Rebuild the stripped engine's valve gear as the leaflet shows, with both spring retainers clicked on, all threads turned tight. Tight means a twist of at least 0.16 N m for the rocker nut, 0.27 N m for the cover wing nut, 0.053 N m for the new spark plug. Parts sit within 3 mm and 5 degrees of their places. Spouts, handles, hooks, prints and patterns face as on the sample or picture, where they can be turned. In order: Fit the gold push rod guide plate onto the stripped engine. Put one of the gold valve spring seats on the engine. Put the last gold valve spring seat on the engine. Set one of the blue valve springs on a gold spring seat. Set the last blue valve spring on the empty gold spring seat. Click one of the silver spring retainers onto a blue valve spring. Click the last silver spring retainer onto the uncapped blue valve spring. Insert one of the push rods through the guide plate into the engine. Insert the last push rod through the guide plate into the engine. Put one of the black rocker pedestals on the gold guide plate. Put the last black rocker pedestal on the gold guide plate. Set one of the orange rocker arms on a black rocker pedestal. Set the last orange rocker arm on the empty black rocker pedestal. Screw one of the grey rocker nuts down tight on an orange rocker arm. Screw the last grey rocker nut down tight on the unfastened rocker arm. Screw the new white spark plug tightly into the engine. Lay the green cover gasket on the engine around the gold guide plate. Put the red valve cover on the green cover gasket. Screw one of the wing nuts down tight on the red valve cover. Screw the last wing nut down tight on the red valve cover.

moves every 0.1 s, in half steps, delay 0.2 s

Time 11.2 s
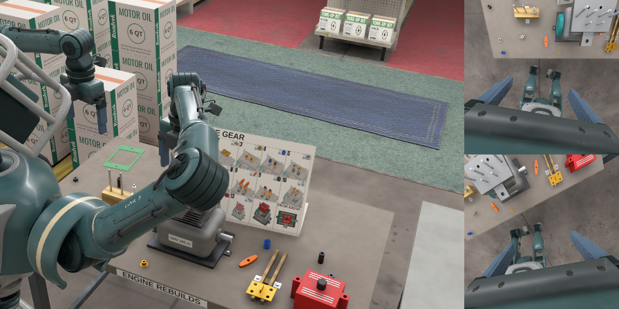C531 R483668507500600501581500441110e494619433 L417666554501600500581499441110e346624578

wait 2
R505500504503498498500
R512498506508498497500
R520498510514496495500e501506484
R528496514520494493500e501508477
R534494519523490491500e501512472
R542490524528488487500e501516467
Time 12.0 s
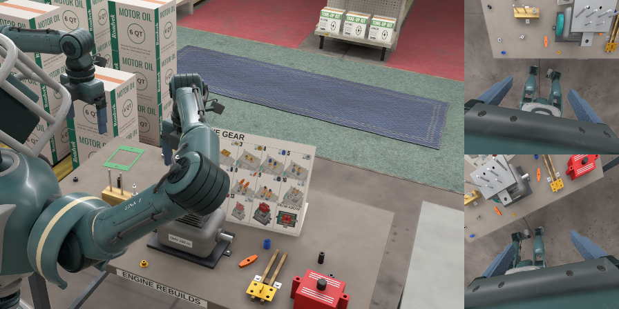C531 R487668510504599510583503444110e495620430 L417666554501600500581499441110e346624578

R552486526533484483500e502520462
R557480527539482479500e504526458
R561474529540480473500e506532454
R564466533543476468500e506538454
R564456533544472462500e506542454
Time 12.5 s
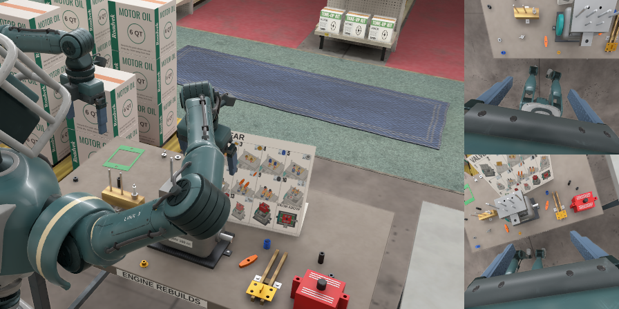C531 R501663516516590541591503458110e496626420 L417666554501600500581499441110e346624578

R563448531547470456500e506548454
R559438529548470450500e508554457
R551430525549468442500e510564460
R539424523549468434500e511568464
R526418518548468427500e511570472
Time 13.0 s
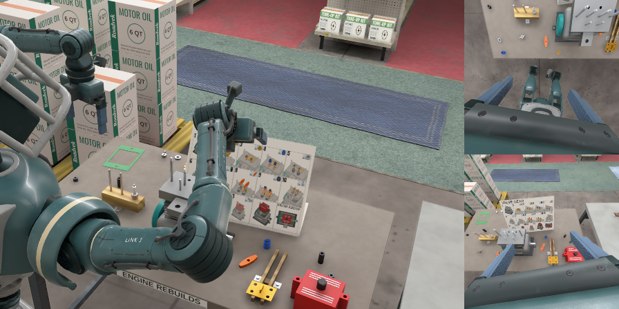C531 R516649524530554579595476480110e497640409 L417666554501600500581499441110e346624578

R511416514547468418500e513574478
R494416509542470409500e516574488
R478422507541474400500e518572497
R457426502543478394500e518570504
R438430496544480391500e519564513
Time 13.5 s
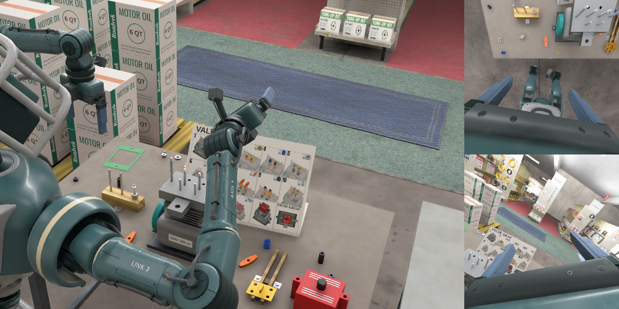C531 R518627527523495597558420482110e501658404 L417666554501600500581499441110e346624578

R423434490545486390500
R414442484546490394500
R399454480546492394500e520536530
R387468479547494396500e521528535 Le498494501
R379488477550492396500e522520541
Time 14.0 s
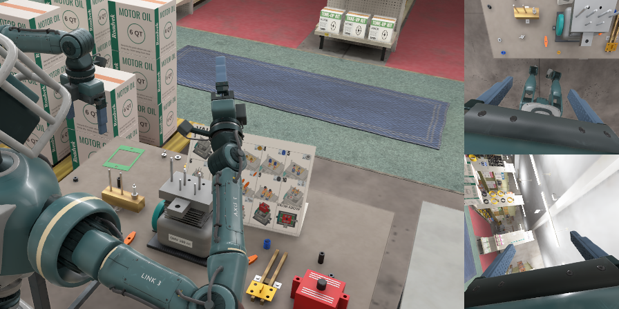C531 R497612524482452586474418449110e506671409 L417666554501600500581499441110e346624578

R372510478552490395500e522514543
R369530477552488395500e523506548
R372552478553486396500e521500549
R381570476554482398500e520492550
R395586478551478400500e518484549
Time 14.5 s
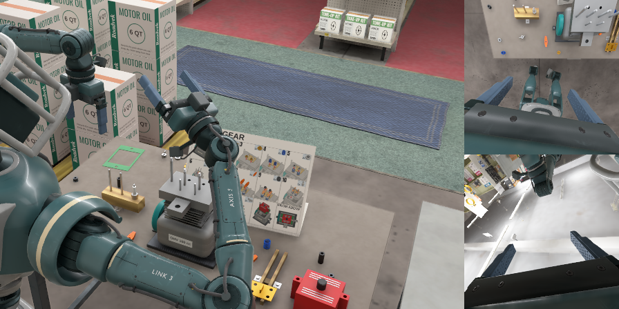C531 R464616518430460559436499423110e511675421 L417666554501600500581499441110e346624578

R410600479549474402500e516476548 Le498502501
R429610481546470404500e513470548 Le498502501
R450616482543466406500e509462546
R474616485538464410500e506460542
R496612488534464415500e503460538
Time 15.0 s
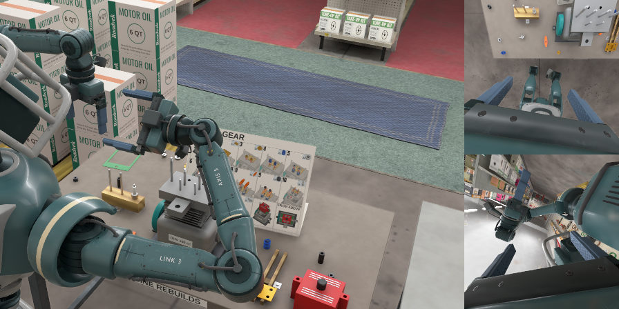C531 R442642513406516531490571430110e515668433 L417666554501600500581499441110e346624578

R514604489529462419500e501458534
R530594490523462421500e498456531
R542580494517464425500e496452525
R552566494512466432500e494454522
R560552493508470437500e492458516
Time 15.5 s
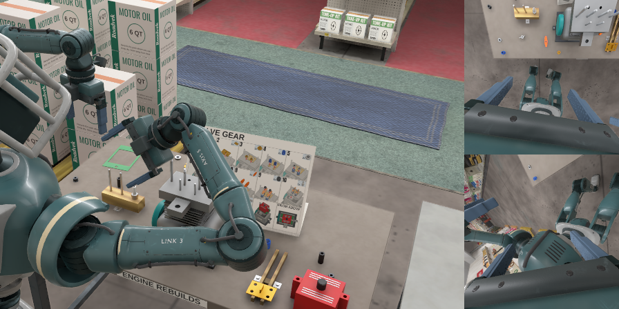C531 R447669511433573513563566459110e515657442 L417666554501600500581499441110e346624578

R562540494504472442500e491460514
R561528495501476447500e490462513
R559518496500478453500e490466510
R554510495499482458500e490470507
R546504496497486465500e492474506
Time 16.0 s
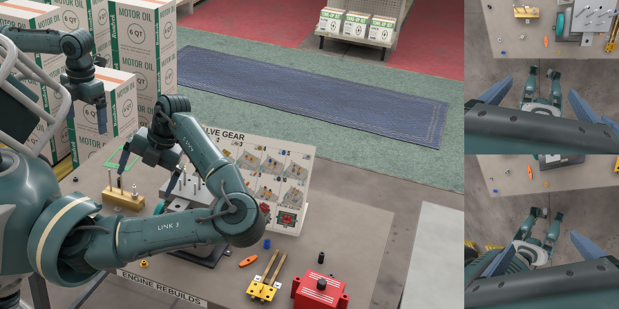C531 R462678509475597504595526481110e513647445 L417666554501600500581499441110e346624578

R539502496496488471500e492478506
R530500497496492478500e492482503
R520498497497494485500
R513498498498496491500
hold
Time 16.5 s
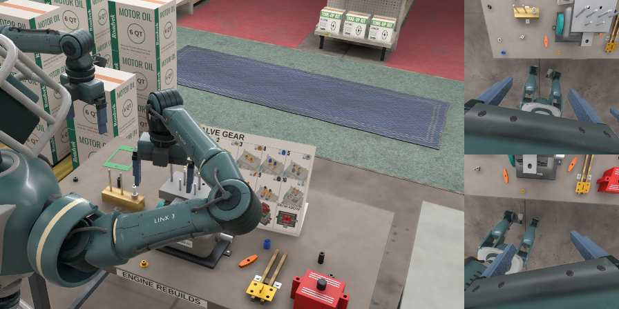C531 R472679508498600500599502490110e511642446 L417666554501600500581499441110e346624578

hold
hold
L497502512502498499500
L492506526
L482512550504494499500
L474518569506490498460
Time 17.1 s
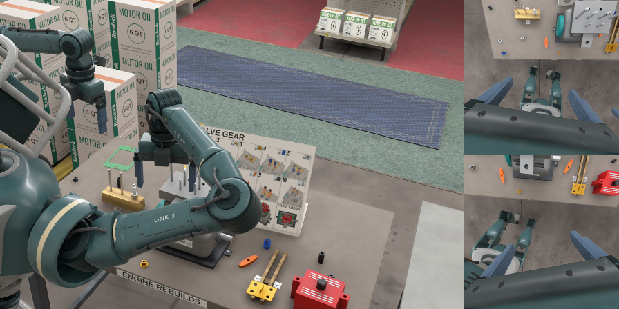C531 R473679508500600500600500491110e511642446 L416666557501600501581499442110e345625578

L465524583508488497460
L459528590509488496460e444530512
L456532589510488497460e442530508
L454532586509490496460e443534507
L450534584509490496460e442538506
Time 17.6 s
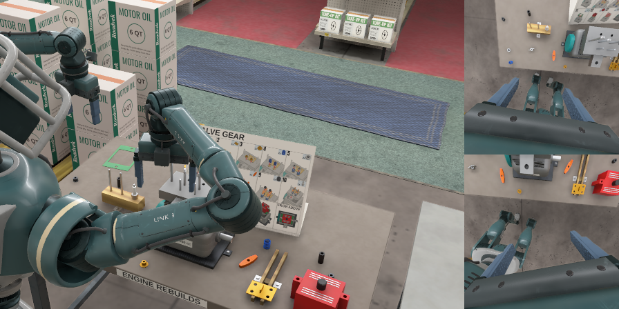C531 R473679508500600500600500491110e511642446 L407673578504600508587501450079e332633582

L449534582509488496460
L447536579509488496464
L445536578509488496500
L445536570508490497500
L451534561508490497500
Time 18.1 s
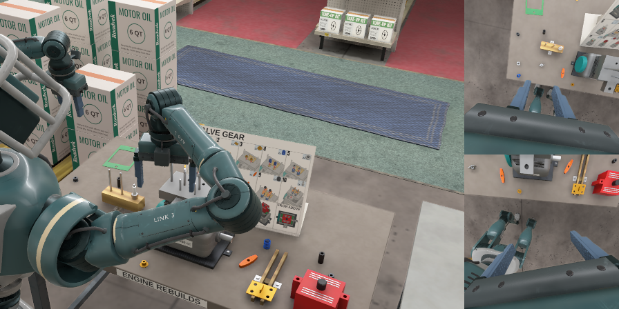C531 R473679508500600500600500491110e511642446 L394682599507598516591500460034e317644582

L463526545
L477516527503496498500
L490508513
hold
hold
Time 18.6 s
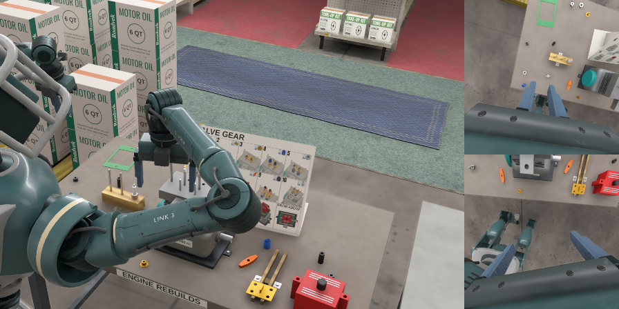C531 R473679508500600500600500491110e511642446 L385688610508598520593499464025e309650581

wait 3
R500508500e500506500 L500506500e500500497
R500520500e500518500 L500520500e500512497
R500534500e500532500 L500534500e499530498
R500546500e500542500 L500546500e500542500
R500554500e502548499 L500554500e498548501
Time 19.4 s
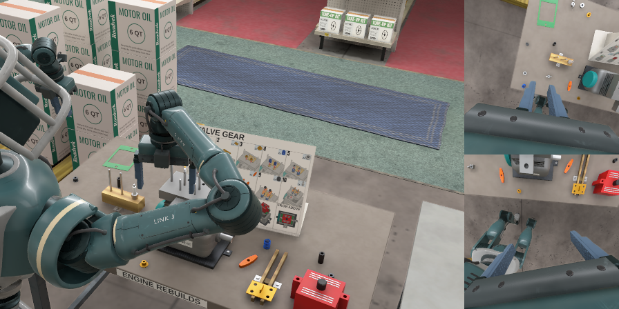C531 R473682508500600500600500491110e511645446 L385691610508598520593500464025e309653581

R500548500e502546499 L500550500e500546500
R500542500e500542500 L500542500e500544500
R500540500e500542500 L500540500e500542500
R500540500e500542500 L500540500e500542500
R500542500e500544500 L500542500e500542500
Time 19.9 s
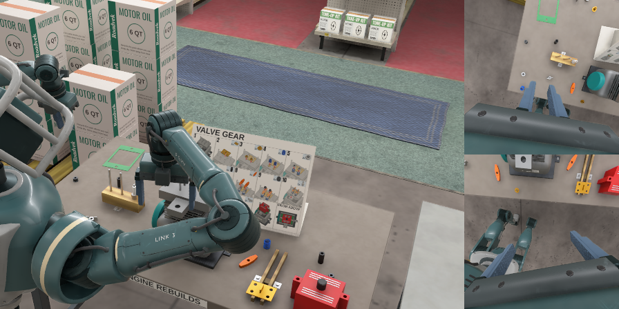C531 R473694508500600500600500491110e511657446 L385703610508598520593499464025e309665581

R500544500e500544500 L500544500e500544500
R500544500e500544500 L500544500e500544500
R500544500e500544500 L500544500e500544500
R499540498e500542500 L500538500e500542500
R499530498e497536500 L500528500e502536499
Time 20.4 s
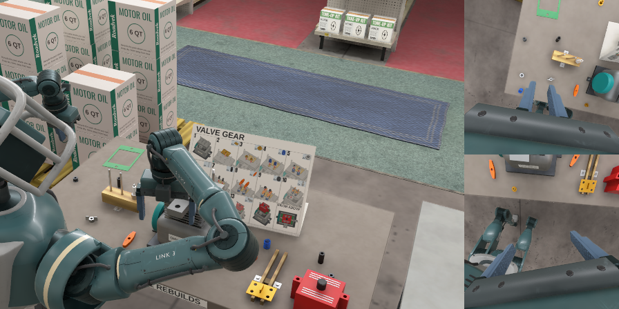C531 R473706508500600500600500491110e511669446 L385715610508598520593500465025e309676581

R500514500e497522500 L500516500e502522499
hold
hold
R500502500
hold
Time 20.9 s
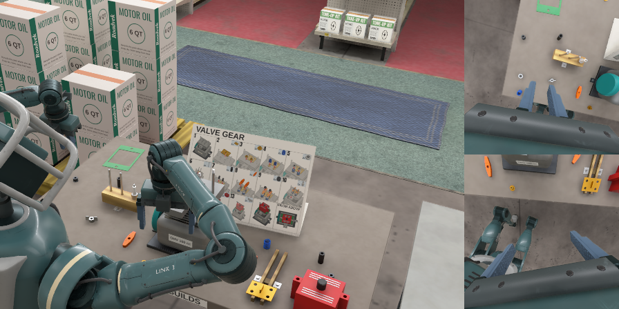C531 R473710508500600500600500491110e511674446 L385720610508598520593499464025e309681580

hold
B505499495
B517498482
B533496466
B547494453
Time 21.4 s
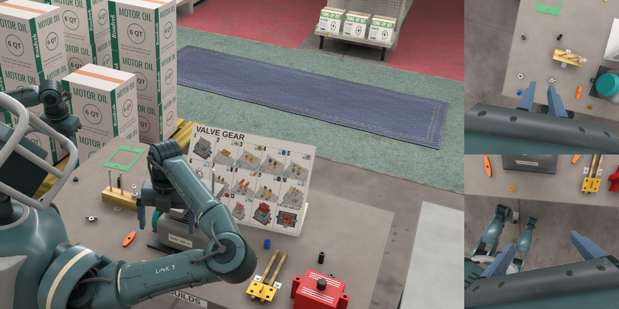C531 R473711508500600500599500490110e512674445 L387720610509598520593499464025e313681584

B556492444
B559492440
B557492441
B551493448
B540494460
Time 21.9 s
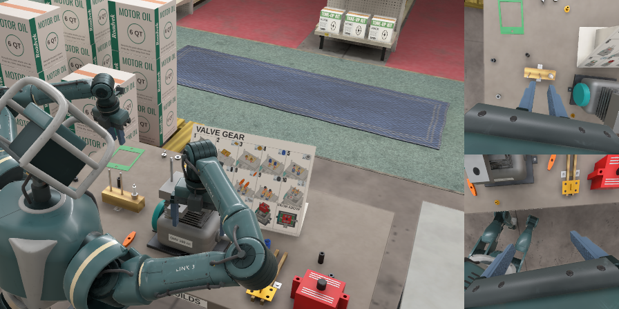C531 R498711510500600500596500471110e524674441 L432720626512598518585500447025e357681615

B525496474
B510498489
L497498498501500498500
hold
L500500500
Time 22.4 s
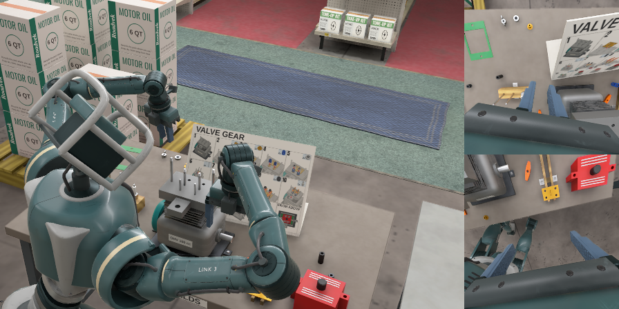C531 R512711508499600500592501461110e530674437 L459720631513598517579500438025e378681626

hold
hold
E503499
E516491
E534481
E542475
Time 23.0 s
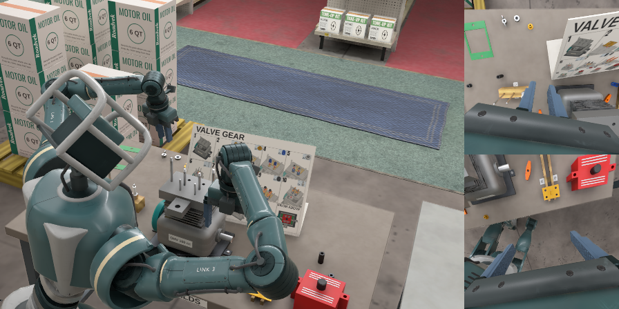C531 R512711508500600500592500462110e530674437 L458720631514598517579500438025e377681625

E534480
hold
hold
hold
hold
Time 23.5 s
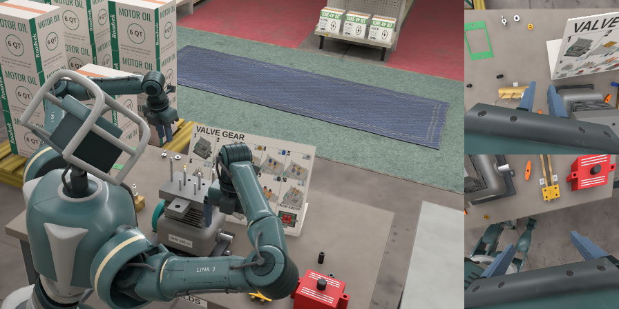C531 R512711508500600500592500462110e530674437 L459720631514598517579500438025e377681626

hold
hold
R511502509 L498504513
R524506519 L497508528
R542518532 L493518554
R554534542500500500460 L490526573
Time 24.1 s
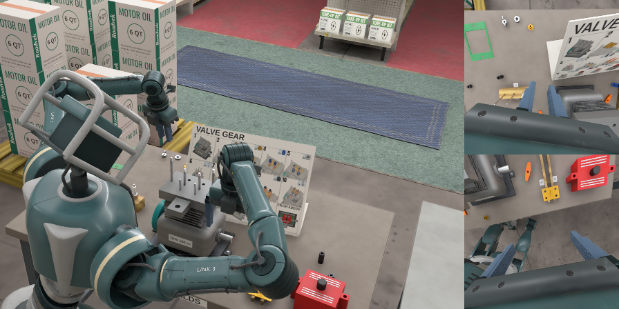C531 R514711510500600500592500462110e530674439 L458721634514598517579500438025e377682626

R561556546500500500460 L493536588
R560574542500500500460e515522527 L498542593
R553588535501502499460 L504550593
R543594528501502499460 L510556588
R535600522501500499460 L515564582e535508508
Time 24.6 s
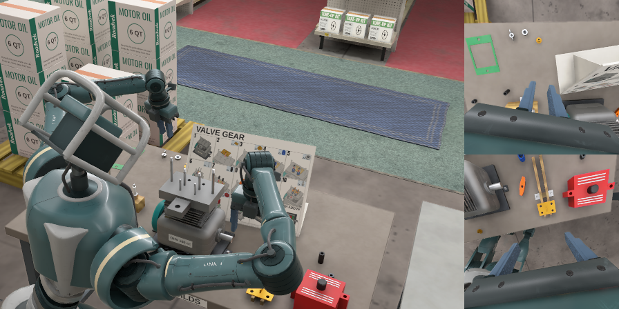C531 R529727520499600500592500461081e535680446 L457730656514598517579499438025e378687627

R531602518501500499460 L523568575
R522604512501500499460 L528574567
R517602509501500499464e510538513 L534580556
R511592506e507528513 L539586546
R508574503 L537588536
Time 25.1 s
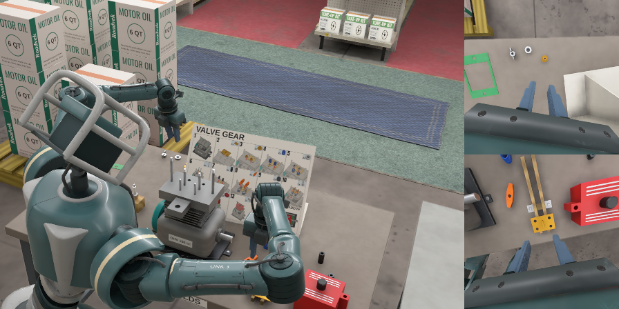C531 R536753525500600500592500461036e538691450 L463749675514598517579500439025e390691629

R503554500 L531582526
R501536499 L524568516
R500520500 L517548509
R500510500 L510532504
L506518503
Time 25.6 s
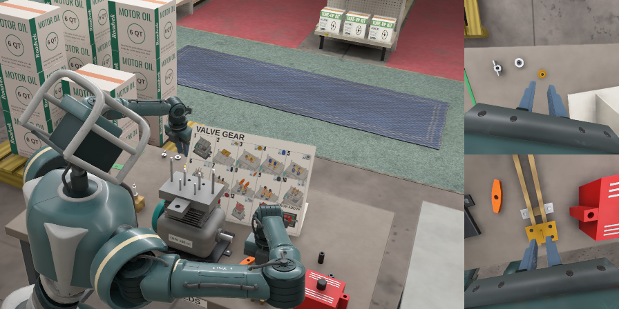C531 R537767525500600500592500461018e539696452 L470768681514598517579500439025e402699630

L501510501
R500500500
hold
hold
L500500500
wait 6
R501510501
R501522501
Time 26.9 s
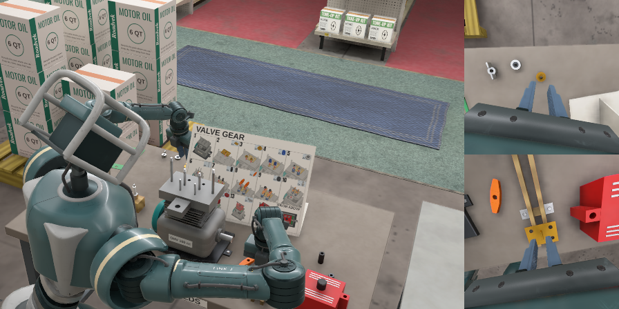C531 R537767525500600501592500461018e539696452 L471770682514598517579500439025e403701630

R501536501
R501542501
R501538501
R500526500
R500512500500502500500
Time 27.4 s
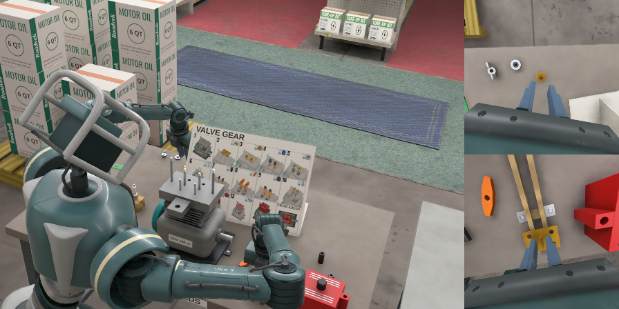C531 R538776525500600500592500461018e539700453 L471770682514598517579500439025e403701630

R500504500
R500500500500500500500
R500500500500500500482
hold
hold
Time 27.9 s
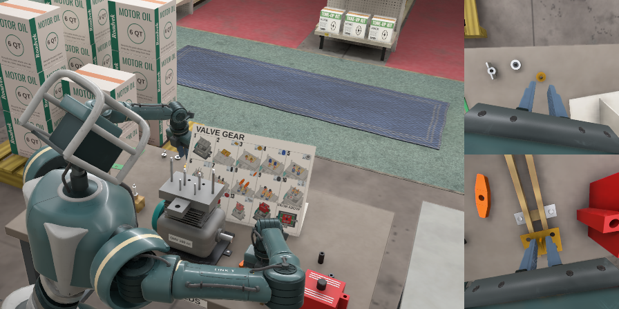C531 R538777525500600500592500460014e539700454 L471770682514598517579500439025e403701630

hold
hold
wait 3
R500486500
R499468501
R489438505
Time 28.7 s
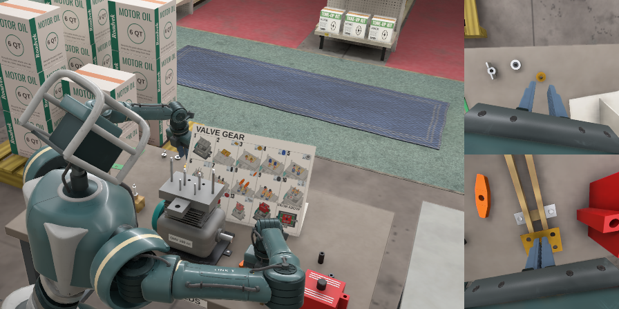C531 R538777525500600500592500460003e539700454 L471771682514598517579500439025e403701630

R477416511
R467404518e496454510
R457404522e494448520
R450404526
R447406532
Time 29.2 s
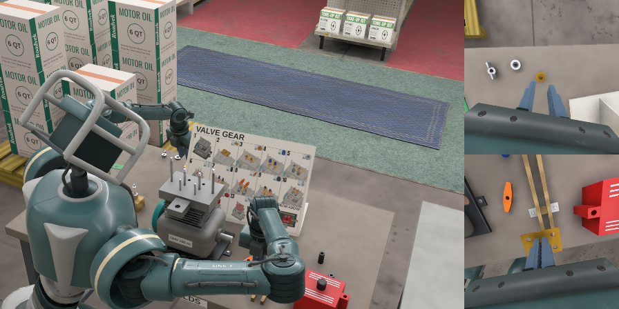C531 R531756529500600501592500460003e538690455 L471771682514598517579500439025e403701630

R444410534
R443412539
R443414541
R443416544e479450556
R441420548e473448559
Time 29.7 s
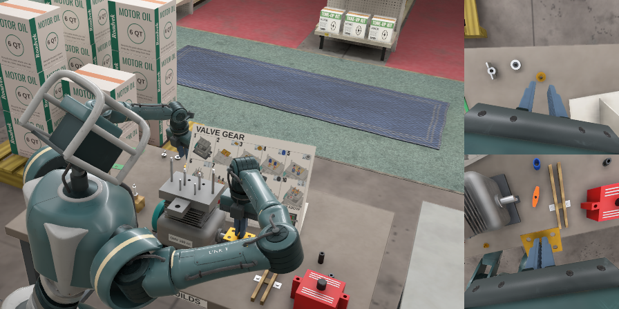C531 R516732538500600500592500460003e536679466 L471770682514598517579500439025e403701630

R440422550e471452562
R441426554e466458566
R441428560e460458569
R441432565e453462573
R442438570e448466575
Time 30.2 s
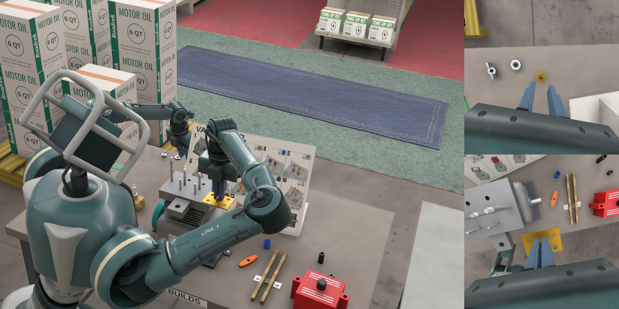C531 R501712552500600500592500460003e527667482 L471770682514598517579500439025e403701630

R446450577e440474579
R450462581e438482579
R460482580e443496574
R472500572e452506566
R485522559e468516550
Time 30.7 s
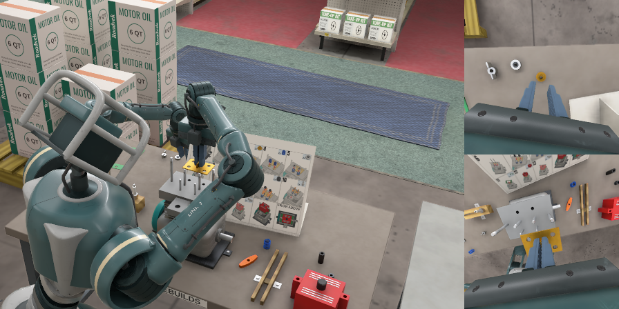C531 R487700571500600500592500460003e512661503 L471771682514598517579500439025e403701630

R495536547e481520538
R499540528
R500534514
R499522504 L499500499
R500510500
